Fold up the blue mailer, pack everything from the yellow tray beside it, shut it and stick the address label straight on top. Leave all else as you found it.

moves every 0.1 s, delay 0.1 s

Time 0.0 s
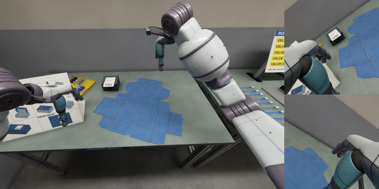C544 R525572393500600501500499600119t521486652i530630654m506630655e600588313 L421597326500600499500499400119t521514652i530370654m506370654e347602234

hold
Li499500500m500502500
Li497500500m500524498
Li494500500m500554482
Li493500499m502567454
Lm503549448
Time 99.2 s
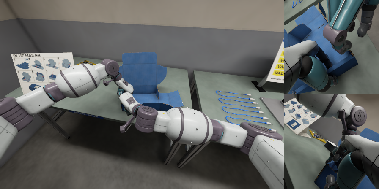C544 R473622355474584549462445574026t524526634i525591635m509554593e612608293 L469638378473596501404473500000t524456653i529432653m508443580e378580304

R495508509
R495508509501501500500
R497506506
R498503502
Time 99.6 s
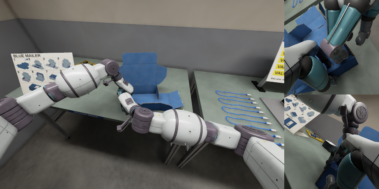C544 R471625358475583550464444575026t524526634i525591635m509554593e609610293 L469638378473596501404473500000t525456653i530432654m508443580e378580304

hold
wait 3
R500500500
R499499499
hold
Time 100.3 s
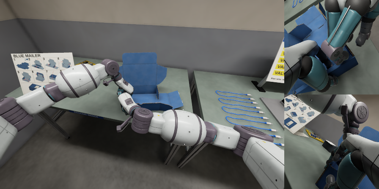C544 R471625357475583550464444574026t524526634i525591635m509554593e609611293 L469638378473596501404473500000t525456653i530432654m508443580e378580304

hold
R500503501
R500505501
R499506501
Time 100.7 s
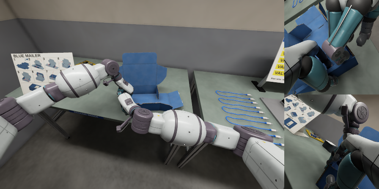C544 R471625357475583550464444574026t524526634i525591635m509554593e608611293 L469638378473596501404473500000t525456653i530432654m508443580e378580304

R499506501
R500505501
R500505501
R500507501
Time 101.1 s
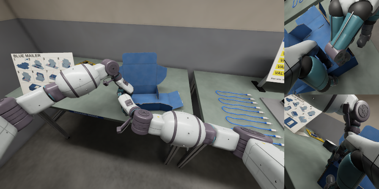C544 R471627357475583551464444574026t524526634i525591635m509554593e608612292 L469638378473596501404473500000t525456653i530432654m508443580e378580304

R500509501
R500510502i500498501e500500500
R500511502i500496501
R500511502
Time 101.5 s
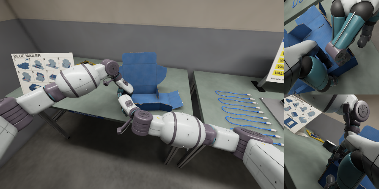C544 R471628357474582551464443574028t524526634i524594634m509554593e609613292 L469638378473596501404473499000t524456653i530432654m508443580e378580304

Ri501495502
Ri501494502
Ri501493502
Ri501492502
hold
Ri501491501 Lt501472489i499520491m500501498
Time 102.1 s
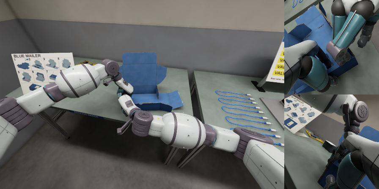C544 R471627357474581552465442573028t524526634i525594635m509554593e609613291 L469638378473596501404473499000t524456653i530432654m508443580e378581304

R500512503 Lt500478492i498515493
R500513503i501491501 L499506500t500481494i498512495
R500514503i501490501 Lt500484495i499509497
R500515503 L498505501t501486496i500508498
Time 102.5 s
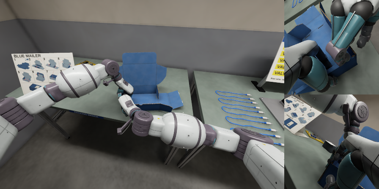C544 R471627357474581552465442573027t524526634i525593635m509554593e609613292 L469638378473596501404473500000t523457653i526431653m508443579e378581305

Lt501487496i500506498
R500516503i501489500
Lt501488497i501505498
Lt501489497
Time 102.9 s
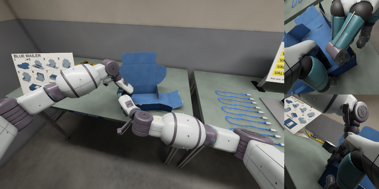C544 R471628357474581553465441573027t524526634i524593635m509554593e609613291 L469638378473596500404473500000t522457653i525431654m508443579e378581305

Ri501488500 L499504502
Lt500489497i500505499
Lt500490497i500504499
Ri501488500
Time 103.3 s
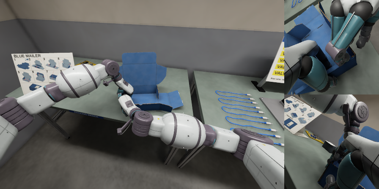C544 R471628357474581553465441573027t524526634i524592635m509554593e609613291 L469638378473596501404473500000t522457653i525431654m508443579e378581305

R500516502i501487499
Lt500490497
R500515502
R500512502
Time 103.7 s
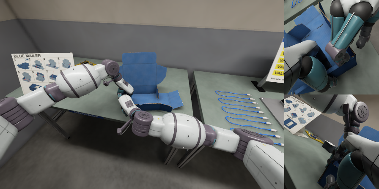C544 R471628358474581552465441573027t524526634i524592635m509554593e609613291 L469638378473596500404473500000t522457653i525431654m508443579e378581305

R500509503
R500506503i502487499
R500504502
R500501502i501490498
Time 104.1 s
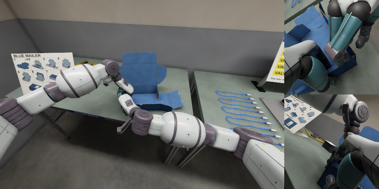C544 R471627358474582552464442574025t524526634i525589636m509554593e609613292 L469638377473596501404473500000t522457653i525431654m508443579e378580304

R500499501t500502499i501493498
R500500502t500505500i500500499e500495505 Lt499490497
R499500503t500508500i500504500e499495505
R499500503t500511500i499505501
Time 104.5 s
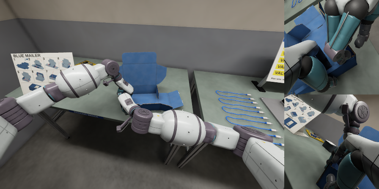C544 R471626358475583550464444574019t524530633i526585635m509554593e608611293 L469638377473596501404473500000t522457653i525431654m508443579e378580304

R499499503t500500499i500499500
R499499503t500498499i500495499m500500498
R498499503t500498500i501497500m499500500
R498500503t500502501i501496501m500500501
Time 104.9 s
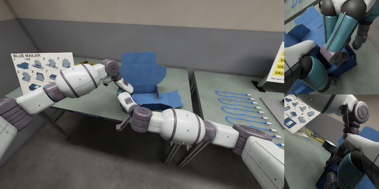C544 R470625359475583550464444574016t524532633i526583634m509554592e608611294 L469638377473596501404473500000t522457653i525431654m508443579e378580304

R499500503t500504501i500496501m500500501
R499499503t500504500i500495500 Lt498490497
Rt500500499i500500499
R499500503t500502498i500499499m500500498
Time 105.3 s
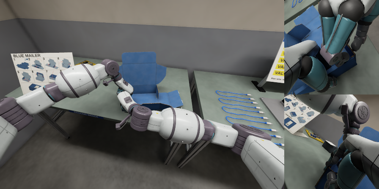C544 R470624360475583550464444574012t524534634i526579635m508554593e607610294 L469638378473596501404473500000t521457653i525431654m508443579e378580304

Rt500504497i500498498m500499496
Rt500506498i501496499
Rt500506498i501496499m500500496
Rt500506498i501497499m500500496
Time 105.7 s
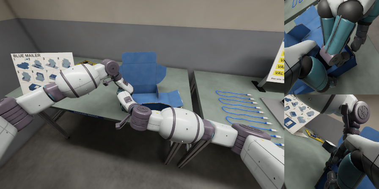C544 R470624360475583550464444574010t525535633i527576634m509553589e607610295 L469638378473596500404473500000t521457653i525431654m508443579e378580304

Ri500497499m500500496
Rt500506498i500498500m500500496
R500499501t500506498i500498500m500500496
R499499501t500505499i500500501m500500496
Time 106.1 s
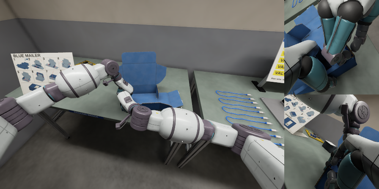C544 R470625360475583550464444574006t525537633i527573633m509554584e607610295 L468638378473596500404473500000t521458653i525431654m508443579e378580304

R498500502t500506498i500499500m500500496
R497501503t500503499i500501501m500501498
R498502503m500501501
R499502503t500502500
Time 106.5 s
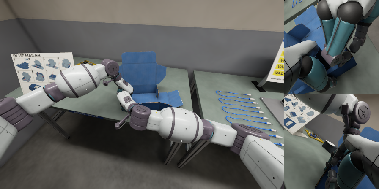C544 R469625361475583550464444574004t525539632i527573634m509554580e606610295 L468638378473596501404473500000t521458653i525431654m508443579e378580304

R499503502m500500503
R499503502
R499504502
R499505502
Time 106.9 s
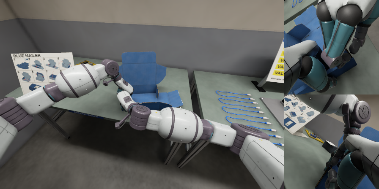C544 R469625361475583550464444574004t525540632i527574634m509554583e606611295 L468638378473596501404473500000t520458653i525431654m508443579e378580304

R500507502
R500509502
R500510502t499500500
R499512502
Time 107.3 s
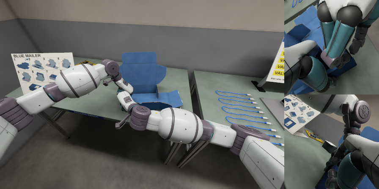C544 R469625361475582551464443574004t525540632i527575633m509554583e606611295 L468638378473596501404473500000t520458653i525431654m508443579e378581304

R499513502
R499514502499500499500
R500514502
R500515502
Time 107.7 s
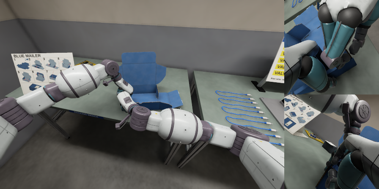C544 R469626361475582551464443574004t525540631i527576632m509554583e606612294 L468638378473596501404473500000t520458653i525431654m508443579e378581304

hold
R499514502m500500501
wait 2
L500502502500500500500
hold
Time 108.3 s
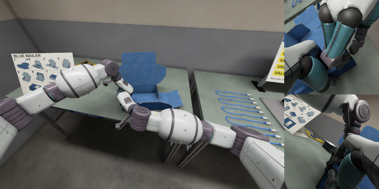C544 R469626361474582551464443574005t525540632i527576632m509554584e606612294 L468638378473596501404473500000t520458653i525431654m508443579e378581304

hold
hold
hold
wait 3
R499507500i500498501 L500502501t500493498i501503499
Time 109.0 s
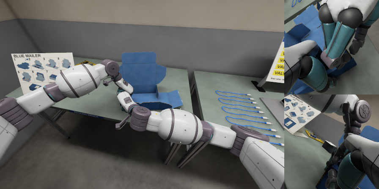C544 R469626361474582551464443574005t525540632i527576632m509554584e606612294 L468638378472596501404472500000t520457653i525430654m508443579e378581304

R500501498499500499500i500499500 L501503500t500498500i500501500
R501494496500500500500i500500499 L501503500499500499500t500501500i500499500
R504485494t500499500i500501499 L501502500
R510477491t500495500i499506501m500500503e510488503 L501501500i500498500m500500501
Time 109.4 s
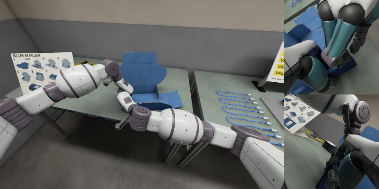C544 R470624359475582551464443574005t524540632i527576632m509554584e607611293 L469638377473596500404473500002t520460653i525430654m508443578e378581304

R517475490500498499500t500491502i498509502m500500506e519481502 Lt500500499
R524481495498494497500i499508503m500500507e530473500 L501501500t500502499i499496500
R528490501497489496500t500495501i499504502e539464498 L501499500t500500499i499498500m500501502
R530496506496485494500m500500503 L501493500500499499500t501504500i499495500m500500503
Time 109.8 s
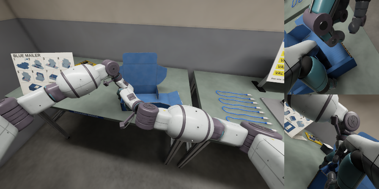C544 R476615356474583549460444573016t524533633i526584634m509554590e615604294 L469639377473596500404473500005t520461653i525428654m508443579e379581304

R532499507495484493500 L500486501500498498500t502508501i499491501m500501506
R532498508495484494500 L499482501500498497500t502512501i498487501m500501508
R532499507494483494500i500501500e536445494 L498482501499498496500t501502501i499496501m500501505
R532499507494483494500e531441496 L497480501500498494500t500501500i499497500m500500503
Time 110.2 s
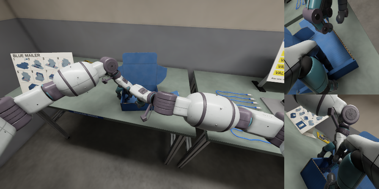C544 R491614359473589538437454563018t524531633i525585635m508554592e636579291 L469632378476597499403476498019t521470653i523417655m508445586e377579303

R531498508495483494500 L496478501500498491500t500502500i500496500m500500503
R529499508495484494500 L497479500500499489500t500507500i499491500
R527498508495486495500 L497479500500499487500t500510500i499489500m500500503
R526499507495487495500 L503483500500496489500t500511500i499489500m500500502
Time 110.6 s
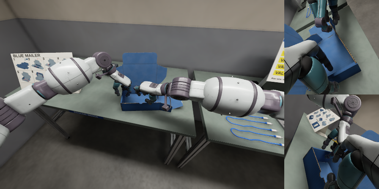C544 R502614361474593527421463550019t524531633i525586635m508554592e643562290 L468624378488599499401488495022t521472653i523413655m509445590e373578300

R525499507495487495500 L510490500500493494500t500512500i499489500m500500502
R525499507495488495500e503481499 L518495500500491497500t500512500i500489500e500500500
R527499508495487494500e503498497 L525498501500487499500t500511500i500490500m500501502e504499503
R529500507495484493500 L531500501500484500500t500507500e508501506
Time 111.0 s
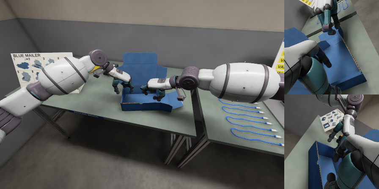C544 R515613363478596516410473534019t524531633i525586635m508554593e647547289 L474618378499600499401499484046t521487653i521397655m509445592e372579299

R530498508495483494500 L532505501500485501500
R530500507495483494500 L529513500500487501500
R529500508495483493500 L521527500501491500500
R527499508495484493500 L512539500
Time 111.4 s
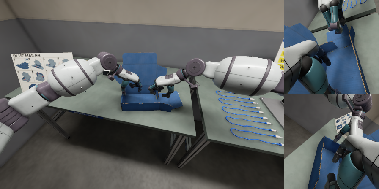C544 R527613366483598507403482514019t524531633i525586635m508554593e646549289 L486621378498600498406497465053t521492653i521392655m509446593e376581302

R518499505496490495500e494496508 L505542500
L501537500
L500525499
L500514499500500500500
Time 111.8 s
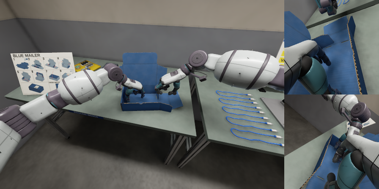C544 R535612367489599500401489500019t524531633i525586635m508554593e645548291 L489638378498600498408498462053t521492653i521392655m509446593e379590299

L500510499e500500500
L500511500
L499515500i500498500
L499518500
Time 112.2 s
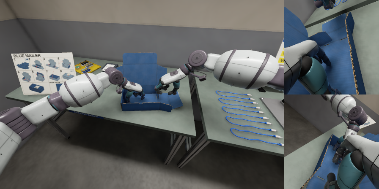C544 R535612367489599500401489500019t524531633i525586635m508554593e644548292 L490640379500600499408499462052t521492653i521394655m509446593e379590300

L499518500
Li500497500
Li501496500
Lt501499500
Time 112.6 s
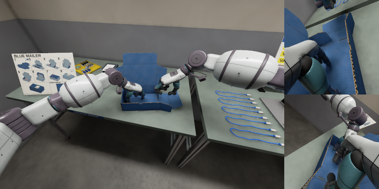C544 R535612367489599500401489500019t524531633i525586635m508554593e644549292 L490640379500600500408500462052t521493653i521394654m509446593e379590300

Li501495500
hold
R501501504 Li500494500
R501502505
hold
Li500494500
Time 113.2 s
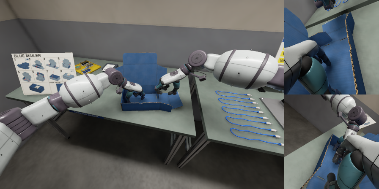C544 R535612368489599500401489500019t524531633i525586635m508554593e644549293 L490640379500600500408500462052t521493653i521394654m509446593e379590300

Lt501499500
Li501493500
Rt500499501i500500502
Rt500495508i498507510
Rt500482517i496523518 Li500492500
Rt500468519i497536516
Rt501466512i499533507
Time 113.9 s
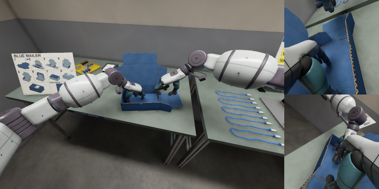C544 R535612368489599500401489500030t524525642i523595646m508554593e644549293 L490640379500600500408500462052t522492653i522393654m509446593e379590300

Rt499474502i500517500 Li500492500
Rt497487498i500507498 Lt500499501
Rt497493498 Li500491500
hold
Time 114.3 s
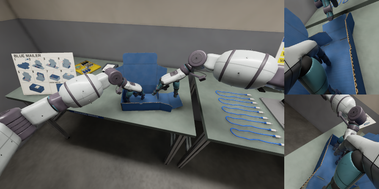C544 R535612368489599500401489500081t523489653i521627653m508554593e644549293 L490640379500600500408500462052t522492653i522393655m509446593e379590300

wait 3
Lt500499500i500498500m500500499
Lt500496500i500503500m500500497
Lt500494500i500506500m500501496
Lm500500496
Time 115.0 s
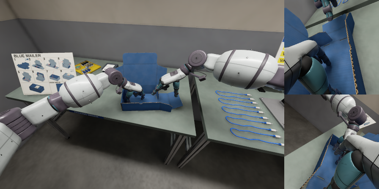C544 R535612368489599500401489500086t521486652i521629653m508554593e644549293 L490640379500600500408500462052t521493653i521394655m509446591e379590300

Lt501494500i501503500m500500496
Lt501495500i501501500m500500496
Lt501496500i501500500m500500496
Lm500499498
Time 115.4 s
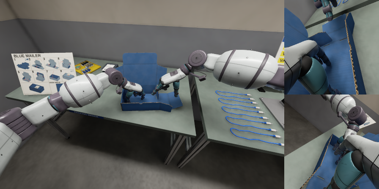C544 R535612368489599500401489500086t521486652i521629653m508554593e644549293 L490640379500600500408500462052t521493653i521394654m509446586e379590300

Lt500497500m500499501
Li500500501m500500503
Lt500498500m500500503
L498518499i500499500m500500503
hold
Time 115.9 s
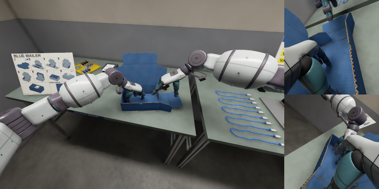C544 R535612368489599500401489500086t521486652i521629653m508554593e644549293 L490640379501600500408500462053t521493653i521394655m509446588e379590300

Lm500500502
hold
Lm500500501
Lm500500501
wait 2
Li501499501
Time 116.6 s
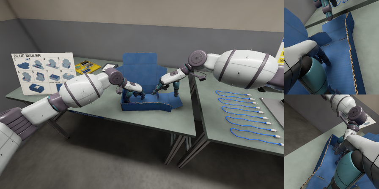C544 R535612368489599500401489500086t521486652i521629653m508554593e644549292 L490640379500600500408500462053t521493653i521394654m509446591e379590300

hold
Lm500500501
hold
hold
hold
hold
hold
L499518500
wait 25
R514505485500499503500t500506501i500492502
R528509468500499506500t500509502i500489502
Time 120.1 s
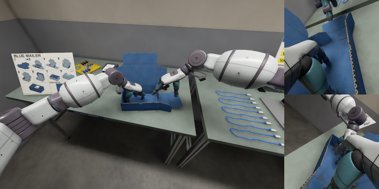C544 R537613365488599500401488499084t521487652i521628653m508554593e647549289 L490640379500600499408500462053t522493653i522394654m508446592e379590300

R535511462499500507500t500511501i500487501e532505454
R531512466499500507500t500511500i500489500
R518519480t500511500i500490500
R506527495t500511500i500490500
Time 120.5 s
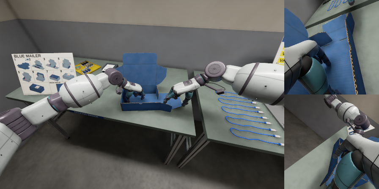C544 R548617352480598501402480499063t522500653i522613654m508554593e656551275 L490640380500600500408500462053t521493653i521394654m508446592e378590300

R500529503t500511500i500489500
R502527507t500511500i500489500
R507516516t500511500i500489500
R510506525t500510500i500495500e493500512
